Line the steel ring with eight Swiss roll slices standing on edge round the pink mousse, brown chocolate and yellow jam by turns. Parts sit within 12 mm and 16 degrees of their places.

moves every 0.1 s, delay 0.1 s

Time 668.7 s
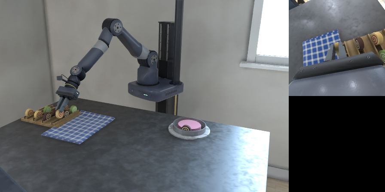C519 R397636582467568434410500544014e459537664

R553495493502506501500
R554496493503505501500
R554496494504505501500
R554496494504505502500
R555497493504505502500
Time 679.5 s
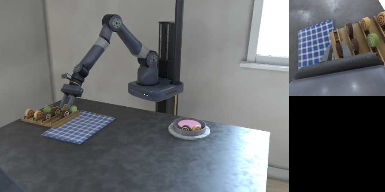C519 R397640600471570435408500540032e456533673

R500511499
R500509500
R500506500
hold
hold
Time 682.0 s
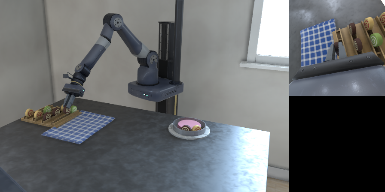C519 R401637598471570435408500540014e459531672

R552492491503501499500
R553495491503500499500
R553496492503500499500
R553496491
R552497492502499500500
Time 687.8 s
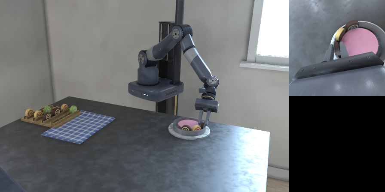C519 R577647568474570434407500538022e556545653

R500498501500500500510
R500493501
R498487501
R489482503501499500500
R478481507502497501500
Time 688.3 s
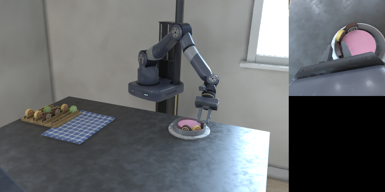C519 R576643568474570434407500537032e555543654

R463485511503496502500
R453492514504496503500
R448495516504496503500
R447496517504496502500
R446496517505497502500
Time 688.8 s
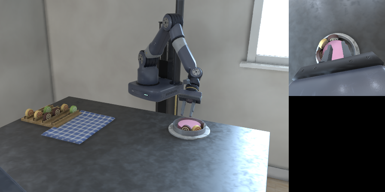C519 R554637574476573437405494530032e542531658

R446497516505498501500
R446498516504499500500
R446498517503500500500
R446498517503500500500
R447498517503501499500
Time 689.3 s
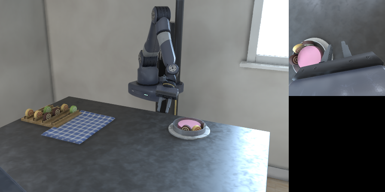C519 R525636582477578441404491526032e526521662

R446498517503502499500
R446499517502502499500
R447499516501502498500
R446499517501503498500
R447499517501504498500
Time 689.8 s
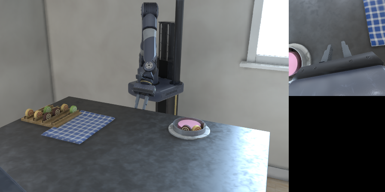C519 R496636591478581445405493529032e510516667

R446499517500504498500
R447498517499504498500
R447499517499504498500
R447499516499504499500
R447499516499504499500
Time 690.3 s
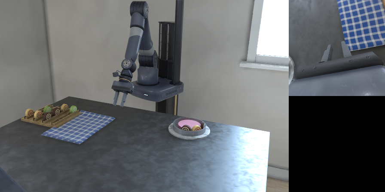C519 R466635599477581446407498536032e495515671

R447499516498503499500
R447499517498503499500
R448499516497503499500
R446499516497503500500
R447500516497502501500
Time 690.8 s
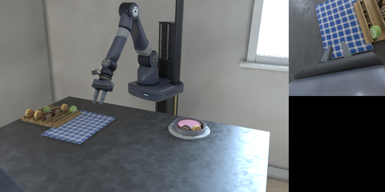C519 R438635608476580444409501541032e480517676

R447500517497501501500
R448500517496501501500
R448500516496501502500
R447500516496500503500
R450501515497499503500
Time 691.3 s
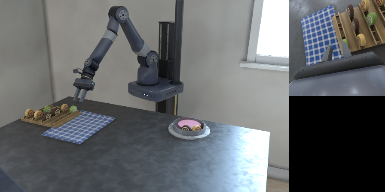C519 R409636616474575440409502542032e465522681

R460502513497499503500
R470503510498499503500
R478504507498499502500
R484504505499499501500
R492503503
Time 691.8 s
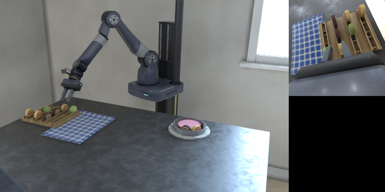C519 R391638621472571436408500540032e453529684

R498500501
hold
hold
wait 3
R502499500
hold
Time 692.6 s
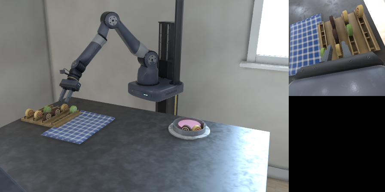C519 R389638621472571436408500540032e451530685

hold
hold
R501505501
R501511500
R501513500499500500500
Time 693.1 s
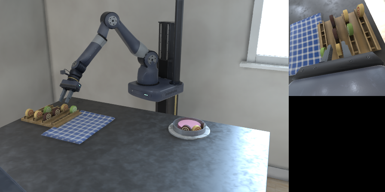C519 R390641621472571436408500540032e450531684

R501511500
R501508500
R500505500
hold
R500500501
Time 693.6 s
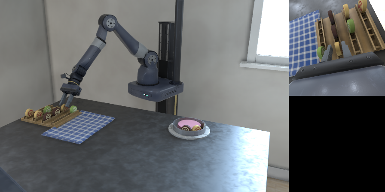C519 R390645621472571435408500540032e448534683

R501499501500500501485
R501500501
hold
hold
hold
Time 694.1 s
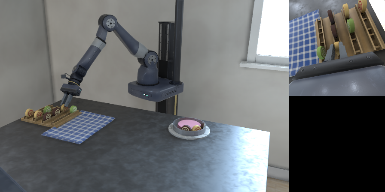C519 R390645621472571435408500540017e448534683

hold
hold
hold
R500499500500500500497
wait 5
R501491501
R502481501500500499500
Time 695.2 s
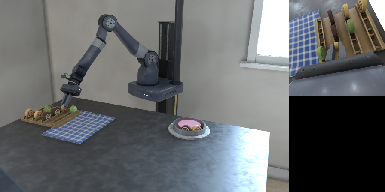C519 R390645621472571435408500540014e448534683

R509473499
R518471497500500501500
R533476493500499500500
R546482490501497498500
R553488488502496498500
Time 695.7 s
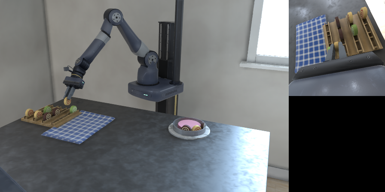C519 R397633620472571435408500539014e458524685

R554493488502496498500
R555495489502495497500
R554496489503495497500
R554497489503494498500
R555498488502493498500
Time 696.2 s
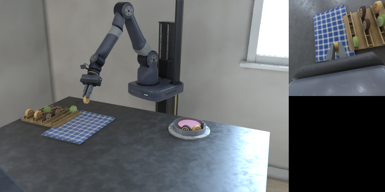C519 R426629613480575437405502532014e474516684

R554498489502493499500
R554498488502493499500
R555499488502492499500
R554500489502491499500
R554499489501491500500
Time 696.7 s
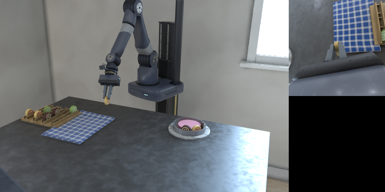C519 R456628607490578438402503520014e487512682

R554499489501491500500
R553500489501490500500
R554500488501490500500
R554500488500490500500
R554500488500490500500
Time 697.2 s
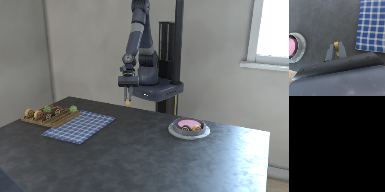C519 R485628601500579439400502503014e498510680

R554500489500490500500
R554500489499491500500
R552500489499491501500
R553500488499491501500
R553500489499492500500
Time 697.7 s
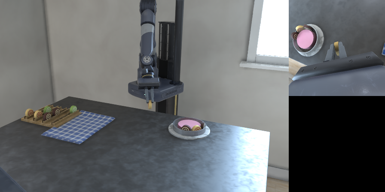C519 R518629594510579440401500483014e511512675

R553500489498492500500
R554500488498492500500
R553500488497493499500
R554500488497493499500
R553500488497494499500
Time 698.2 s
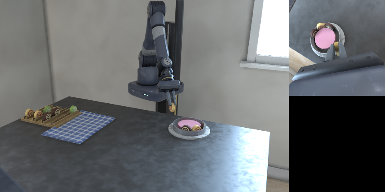C519 R544630588518577439404499471014e521515671

R551500489496495498500
R548501489496495498500
R540502491496496498500
R530502494497498497500
R522503496497498497500
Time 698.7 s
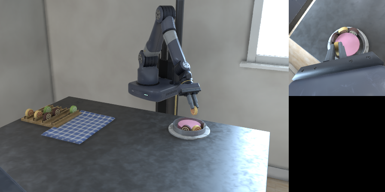C519 R571631582525573437407499462014e533521666

R516504497
R508502498
hold
hold
hold
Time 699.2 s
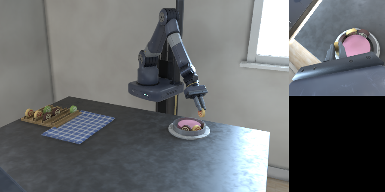C519 R579633581528571435408500461014e537524664

hold
hold
R499500501
R498500501
hold
hold
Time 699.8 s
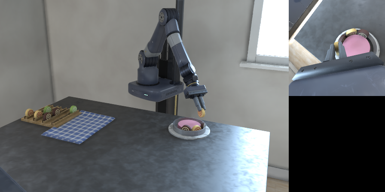C519 R578633581528571435408500461014e537524664

hold
R500507500
R500514498501500500500
R500519498502500501500
R500520499502501501500
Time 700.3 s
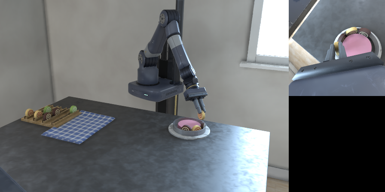C519 R578637580527572436408500461014e538526662

R500519500502501501500
R500516501
R499511501501500500500
R499508501501500500500
hold
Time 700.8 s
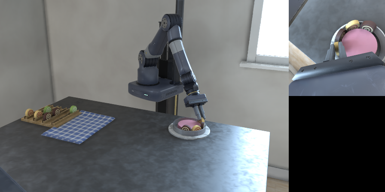C519 R579646580526574438408500462014e541531656

hold
hold
hold
R500500501500500500508
hold
hold
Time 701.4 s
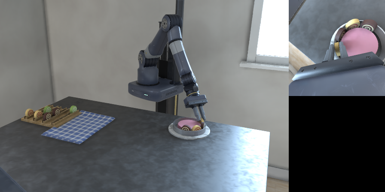C519 R579647580526574438408500462022e541532656

hold
R499498501500500500510
R499491501500500501500
R497483501499501501500
R485480503500502501500
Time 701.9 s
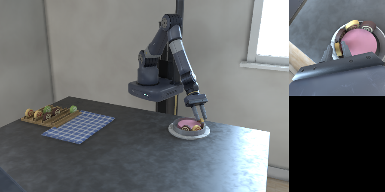C519 R578643580525574438407499462032e540529658

R470482505501503501500
R457488506502504501500
R449493507504505502500
R444496508504506501500
R445497509504507501500
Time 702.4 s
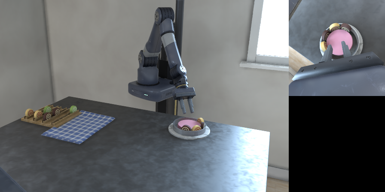C519 R559637582519577439405499468032e531523662

R444498509503507500500
R444498509503507500500
R443499509502508500500
R444499509502508500500
R445499509501508499500
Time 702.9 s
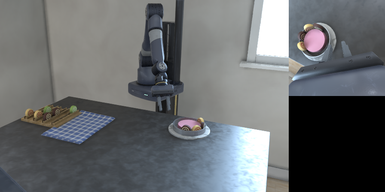C519 R528636586511580441402500482032e517518665

R444499509501509499500
R445499509500509499500
R444500509500509499500
R444499509500510499500
R446498508500509499500
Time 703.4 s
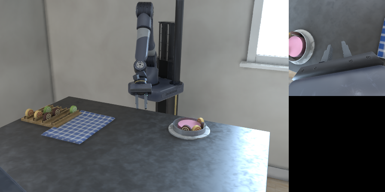C519 R495636591503581441400503500032e501516669

R445498509500509499500
R445499509499509500500
R446499508499509500500
R446499508499509500500
R445499509499508500500
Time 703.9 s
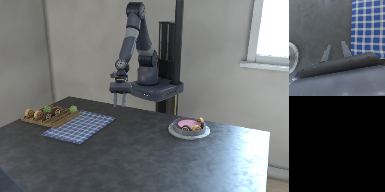C519 R468635594495580440401505514032e490516671

R445499509498508500500
R445499508498508500500
R444500508498507501500
R445499508497506502500
R446499509497506502500
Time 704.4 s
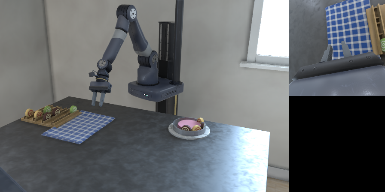C519 R438635598487578439404505528032e477520673

R444499509497506502500
R445500508498505502500
R445500508498504503500
R446500508497504503500
R446500508497504504500
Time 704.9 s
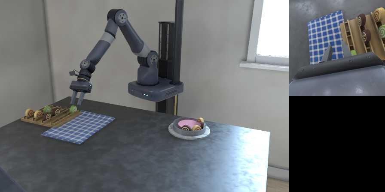C519 R406636602478574437407503536032e460528675

R450501508497503504500
R460502507498502503500
R469503505499501502500
R478503503499501502500
R484504503
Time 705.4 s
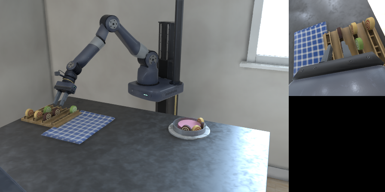C519 R386637605472571435408500539032e452534677

R492502502
hold
hold
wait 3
R502499501
hold
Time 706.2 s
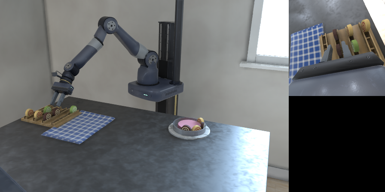C519 R383638605472570435408500540032e449537677

R502499500
hold
hold
R500505501
R500511501499500500500
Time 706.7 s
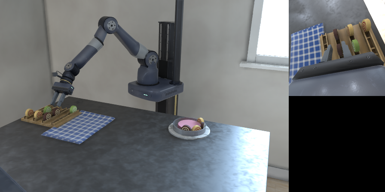C519 R383638605472570435408500540032e449537677

R499513500
R499512500
R500509500
R501506500
hold
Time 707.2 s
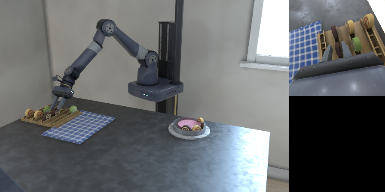C519 R383644605472570434408500540032e447541675

R500500501
R500499501500500500484
hold
hold
hold
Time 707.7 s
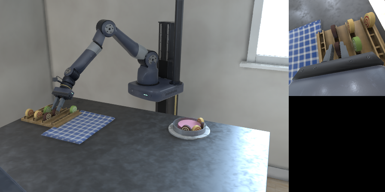C519 R383645605472570434408500540018e446541675

hold
hold
R501500501
hold
R500499501500500500497
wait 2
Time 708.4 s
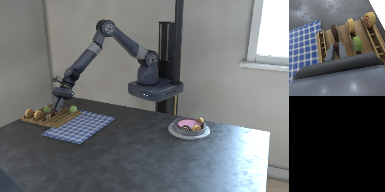C519 R383645605472570435408500540014e446541675

hold
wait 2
R501491501
R503483500500499501500
R511479499500498500500
R523480499500496499500
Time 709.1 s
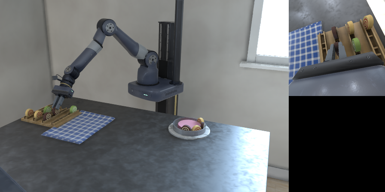C519 R383642605472570434408500539014e448539676

R537483497501494499500
R548489496502492498500
R553493496503491497500
R554495496502490497500
R554496496502490497500
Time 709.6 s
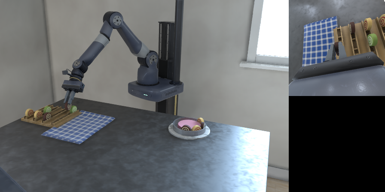C519 R403634603481572434404502528014e458528677

R554497496502490497500
R553497496502489498500
R553497496502489498500
R554497496502488498500
R553497496502488498500
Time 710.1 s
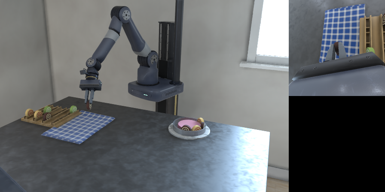C519 R432633601497576434401505510014e470521676

R553498496501488498500
R553498497501487498500
R553498497501487499500
R554498496501486499500
R553498496500486499500
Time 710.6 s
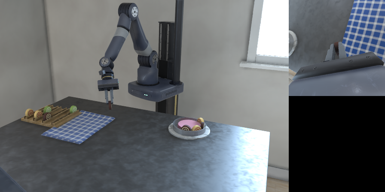C519 R462632599514577438401507486014e480517675

R553499496500486499500
R554499496500485499500
R552498496500485500500
R553498496499485500500
R553498496499485499500
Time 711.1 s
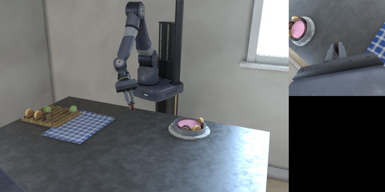C519 R491632597531578445408508461014e490515672

R552499497499485499500
R553499497498484500500
R552499496498484500500
R552499496498485500500
R553499496497485499500
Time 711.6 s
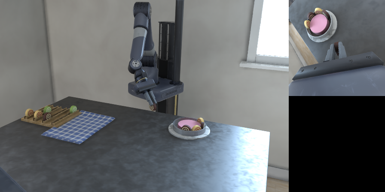C519 R520631594545576454424507436014e501516668

R554499496497484499500
R552500497497485499500
R553500496497485499500
R551500496496486499500
R546501497496487499500
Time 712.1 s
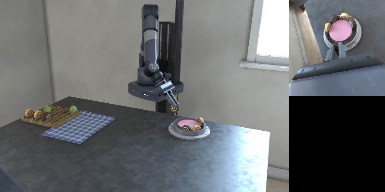C519 R552632592558574466447503415014e514520661

R538502498497489499500
R530503498498492499500
R522503499499495499500
R515504500499496500500
R508502500
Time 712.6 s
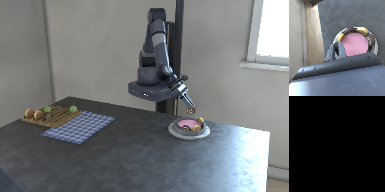C519 R569633591564572473461500408014e520524657

hold
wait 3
R499500501
R498500501
hold
hold
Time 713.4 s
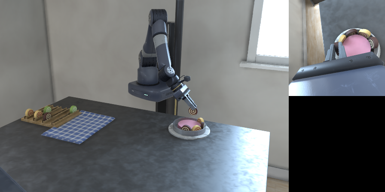C519 R571634591564572474463499407014e521525657

hold
R500506501
R500513500
R500517500501500499500
R499517500
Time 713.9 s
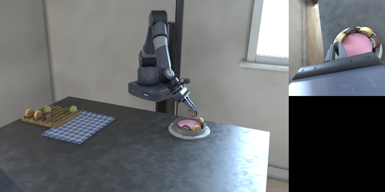C519 R571638590564572474463500407014e522527655

R499517501
R500514501
R500510501
R499507501
hold
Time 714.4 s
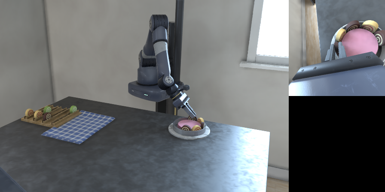C519 R571646591565572474463501407014e523532650

hold
hold
R500499501500500500508
hold
hold
hold
